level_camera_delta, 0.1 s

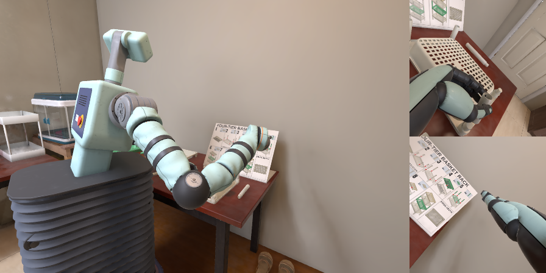R 245 261 779, 25 87 42, 45 -49 75, 25, tips 47 87 62, 22 120 82, 4 129 86. L -52 411 885, 25 29 -92, -89 -31 -34, 12, tips 13 -25 105, 20 -50 105, 6 -49 105. Base. Camera 1109, 0 24 97, 100 -2 0

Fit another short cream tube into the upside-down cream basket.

R500500500500500500499t500500500m500499500 L501503501500500500488t501489497i499506498m499505498 B500500500
